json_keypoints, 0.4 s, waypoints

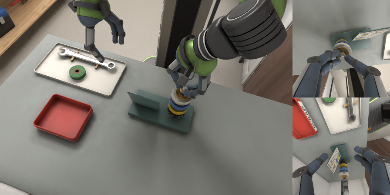R 511 -296 184, 12 26 -96, -91 42 0, 66, tips 0 -42 145, 12 41 147, -12 41 147. L 613 -81 166, 1 1 -100, -50 -86 -2, 10, tips 0 18 143, 12 -11 145, -12 -8 144. Base. Camera 922 -186 596, -53 1 -85, -7 100 5
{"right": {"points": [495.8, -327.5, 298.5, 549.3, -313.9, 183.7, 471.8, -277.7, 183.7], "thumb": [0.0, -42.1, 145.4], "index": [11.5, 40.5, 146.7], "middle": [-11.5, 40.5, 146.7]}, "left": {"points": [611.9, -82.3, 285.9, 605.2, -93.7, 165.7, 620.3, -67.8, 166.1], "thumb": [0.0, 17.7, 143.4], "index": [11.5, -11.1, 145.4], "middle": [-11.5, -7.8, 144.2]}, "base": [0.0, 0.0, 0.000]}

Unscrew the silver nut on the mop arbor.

{"right": {"points": [496.6, -328.1, 298.0, 550.1, -314.6, 183.2, 472.6, -278.3, 183.3], "thumb": [0.0, -42.4, 145.4], "index": [11.5, 40.6, 146.4], "middle": [-11.5, 40.6, 146.4]}, "left": {"points": [616.0, -81.0, 287.0, 621.2, -89.5, 167.0, 609.3, -73.5, 167.0], "thumb": [0.0, 3.6, 138.4], "index": [11.5, -0.3, 141.3], "middle": [-11.5, -1.5, 141.9]}}
